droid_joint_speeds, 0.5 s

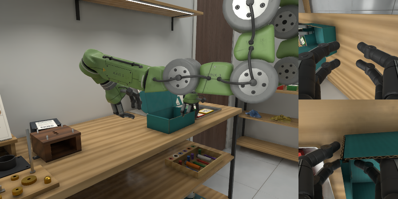R joints 7 -8 60 51 43 -122 -53, 537 -252 25, 8 0 -100, 3 100 0, 22, tips 19 -21 146, 18 18 145, -18 18 145, -18 -19 146. L joints 20 -6 86 23 101 -148 -37, 514 192 159, 0 -64 -77, 0 77 -64, 30, tips 18 23 147, 18 -23 147, -18 -23 147, -18 23 147. Torso joints 716. Base. Camera -120 741 377, 68 -70 -20, -72 -70 -1

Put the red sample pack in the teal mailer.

[0.00, -0.01, 0.06, 0.00, 0.05, -0.08, 0.05, 0.64, 0.000, -0.021, 0.001, 0.000, 0.020, 0.001, 0.000, 0.021, 0.001, 0.000, -0.023, 0.001, 0.00, 0.00, 0.00, 0.00, 0.00, 0.00, 0.00, 0.76, 0.000, 0.000, 0.000, 0.000, 0.000, 0.000, 0.000, 0.000, 0.000, 0.000, 0.000, 0.000, 0.000, 0.000, 0.000, 0.000]
